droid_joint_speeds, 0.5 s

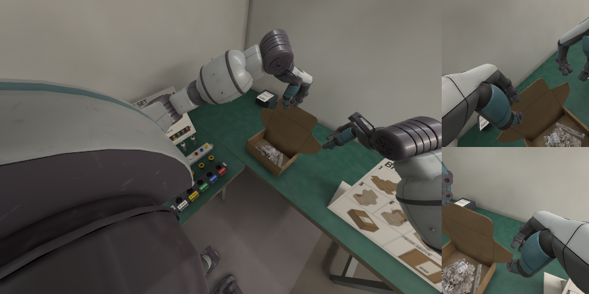R joints 67 31 -58 113 38 -77 69, 679 48 1062, -1 35 -94, 100 7 2, 28, tips 21 34 154, 30 82 155, 6 83 155. L joints 51 50 -26 122 47 -84 30, 664 248 1139, 12 -3 -99, -97 22 -13, 23, tips 21 -36 153, 30 -79 155, 6 -80 154. Torso joints 543. Base. Camera 111 56 1513, 40 45 -80, 75 -66 0

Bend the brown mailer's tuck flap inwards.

[-0.02, -0.06, 0.02, -0.13, -0.05, 0.04, 0.16, 0.77, 0.000, 0.000, 0.000, 0.000, 0.000, 0.000, 0.000, 0.000, 0.000, 0.17, -0.22, -0.14, -0.21, -0.32, -0.16, 0.22, 0.80, -0.001, 0.007, 0.002, 0.001, -0.007, 0.000, -0.001, 0.000, 0.000, 0.001, 0.000, 0.000, 0.000]
